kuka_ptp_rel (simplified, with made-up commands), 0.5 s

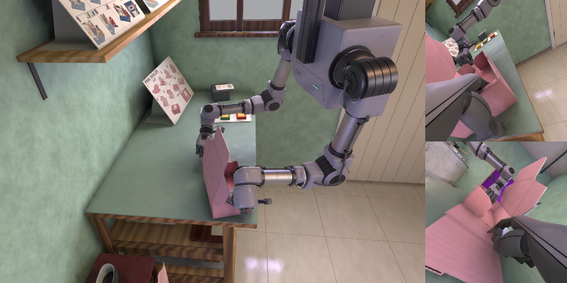R joints 0 18 91 78 -75 -91, 421 -197 810, 22 38 -90, 14 90 41, 0, tips 32 78 94, 26 110 121, 5 40 64, -11 37 59, -27 36 54. L joints -4 -6 106 32 -101 -84, 348 130 817, 0 -2 -100, 1 100 -2, 43, tips 15 -17 124, 23 -75 126, 5 -76 125, -13 -77 122, -34 -77 109. Torso joints 532. Base. Camera 553 811 1653, -13 -80 -58, -98 19 -4

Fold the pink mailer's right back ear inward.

R: PTP_REL {A1 -7.31, A2 -9.34, A3 3.76, A4 0.18, A5 12.28, A6 -6.41}
R: SET_index({index_x -0.2, index_y 1.3, index_z -0.4})
L: PTP_REL {A1 0.01, A2 -0.09, A3 -0.04, A4 -0.07, A5 0.01, A6 -0.03}
L: GRIP(40.6)
